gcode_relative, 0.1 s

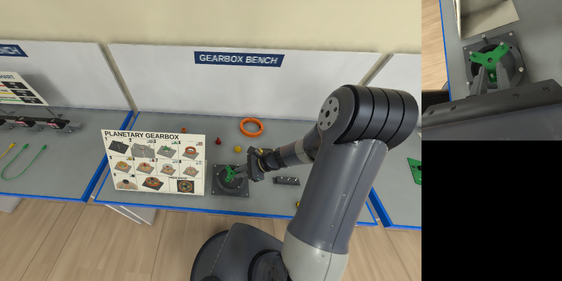R 346 246 84, -27 62 -74, 91 41 1, 19. Base. Camera 5 191 751, 53 30 -80, 49 -87 0

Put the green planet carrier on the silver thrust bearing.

G91 G1 X0.6 Y0.2 Z-1.0 A0.0 B0.0 C0.0 S9.2
